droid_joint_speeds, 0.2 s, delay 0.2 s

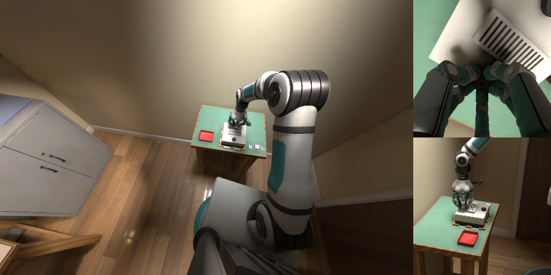R joints -20 41 97 0 42 -61, 588 194 82, 0 0 -100, 15 99 0, 19, tips 0 -17 146, 16 -5 146, 11 14 146, -11 15 146, -17 -6 146. Torso joints 704. Camera 7 209 834, 48 16 -86, 31 -95 0

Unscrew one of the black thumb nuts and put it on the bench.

[0.00, 0.00, 0.00, 0.00, 0.01, -1.98, 0.97, 0.000, 0.000, 0.000, 0.000, 0.000, 0.000, 0.000, 0.000, 0.000, 0.000, 0.000, 0.000, 0.000, 0.000, 0.000, 0.000]
